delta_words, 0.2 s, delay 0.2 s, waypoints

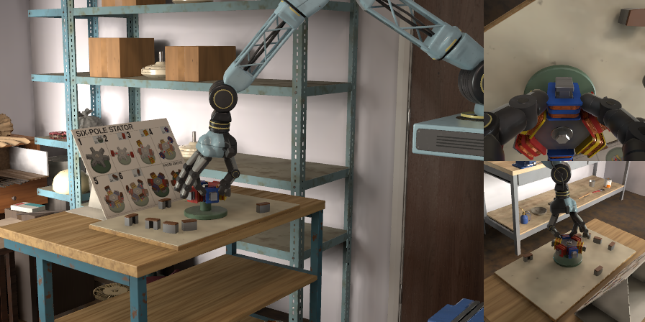R -86 427 1968, -12 99 11, -92 -7 -38, 34, tips 0 -30 175, 30 94 177, 0 27 177, -30 95 176. Camera 1385, 0 17 98, 100 0 0

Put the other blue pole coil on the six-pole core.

R right 1 up 1 open 3t500498500i500500500m500502500r500500500
